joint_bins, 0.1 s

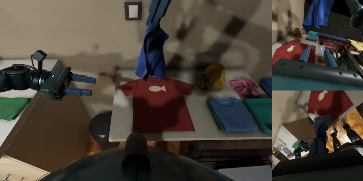R joints 132 29 -99 96 -54 80 98, 422 -39 1295, 15 26 -95, -49 -82 -30, 3. L joints 83 71 -104 108 -6 51 -106, 401 152 1103, -1 -99 -17, -100 0 0, 45. Torso joints 481. Base. Head 0 48. Camera 108 0 1407, 67 0 -74, 0 -100 0

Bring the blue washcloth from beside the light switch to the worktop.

129 127 127 128 127 127 135 8 128 129 128 130 128 124 129 105 128 128 128 128 128 128
